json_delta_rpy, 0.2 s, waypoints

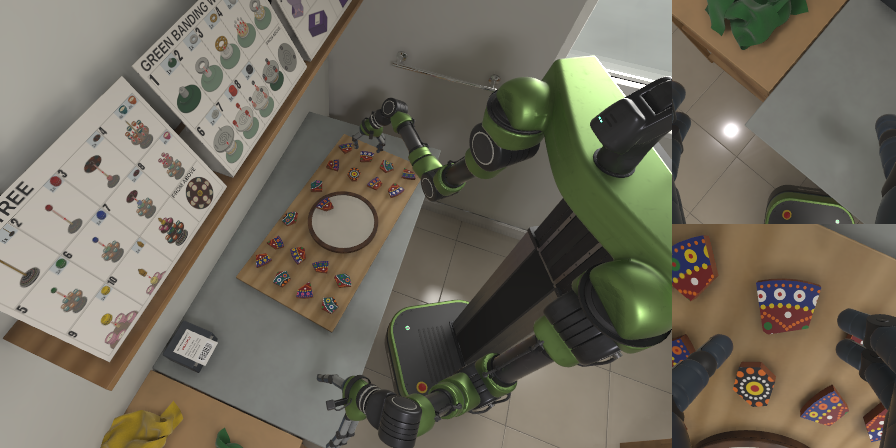R 275 -726 90, 4 -6 -100, -98 21 -5, 73, tips 0 -45 146, 12 44 147, -12 44 147. L 576 258 316, 57 4 -82, 7 -100 0, 126, tips 0 75 145, 12 -74 147, -12 -74 147. Base. Camera 579 374 1357, -8 -51 -86, -99 15 0

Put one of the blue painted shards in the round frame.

{"right": {"position": {"x": 0.4, "y": -5.3, "z": -28.3}, "rotation": {"roll": 3.4, "pitch": 2.8, "yaw": -7.4}, "grip": 0.46, "thumb": {"thumb_x": 0.0, "thumb_y": 13.0, "thumb_z": -1.0}, "index": {"index_x": 0.0, "index_y": -10.0, "index_z": -1.0}, "middle": {"middle_x": 0.0, "middle_y": -10.0, "middle_z": -1.0}}, "left": {"position": {"x": -0.1, "y": 0.2, "z": -0.1}, "rotation": {"roll": -0.1, "pitch": 0.1, "yaw": 0.0}}, "base": {"forward": 0.0, "left": -0.1, "turn_left": 0.0}}
